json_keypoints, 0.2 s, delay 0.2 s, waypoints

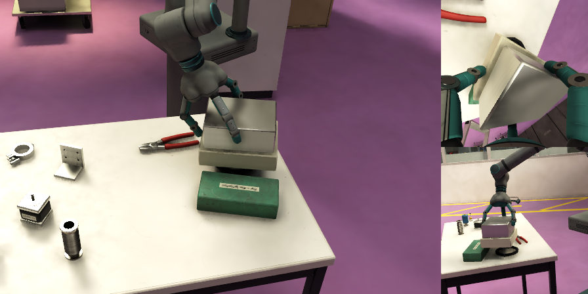R 314 560 149, -34 33 -88, -62 62 47, 144, tips 0 -76 180, 75 34 180, -78 37 180. Camera 1053 1355 935, -53 -57 -62, -77 64 7
{"arm": {"points": [354.0, 520.3, 255.1, 364.6, 509.6, 110.6, 262.7, 611.4, 188.2], "thumb": [0.0, -76.2, 180.0], "index": [74.8, 34.2, 179.9], "middle": [-78.0, 37.2, 180.1]}}

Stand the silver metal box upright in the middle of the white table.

{"arm": {"points": [356.5, 519.1, 261.3, 360.4, 515.0, 120.2, 268.6, 606.4, 193.5], "thumb": [0.0, -53.2, 178.7], "index": [32.7, 18.3, 175.9], "middle": [-35.0, 20.4, 178.0]}}
